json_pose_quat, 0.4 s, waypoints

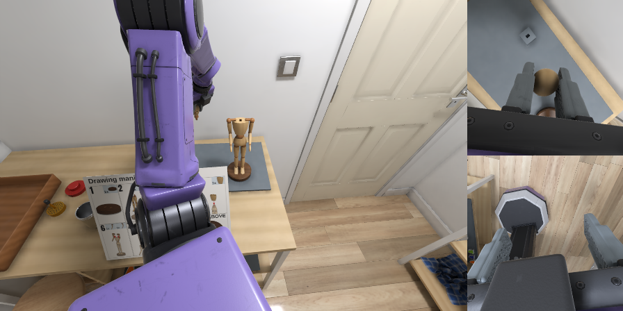R 435 -300 371, 0 0 -100, 0 -100 0, 94. L 262 710 298, -13 41 -90, 96 29 -1, 29. Base. Head 62 47. Camera 88 71 721, 32 61 -73, 88 -47 0
{"right": {"position": [0.435, -0.300, 0.371], "rotation": [0.000, 1.000, 0.000, 0.000], "gripper": 0.094}, "left": {"position": [0.262, 0.710, 0.298], "rotation": [0.179, -0.584, -0.782, -0.127], "gripper": 0.029}, "base": [0.000, 0.000, 0.000], "head": [1.082, 0.813]}

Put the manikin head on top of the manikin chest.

{"left": {"position": [0.356, 0.591, 0.377], "rotation": [0.176, -0.591, -0.777, -0.127], "gripper": 0.000}}
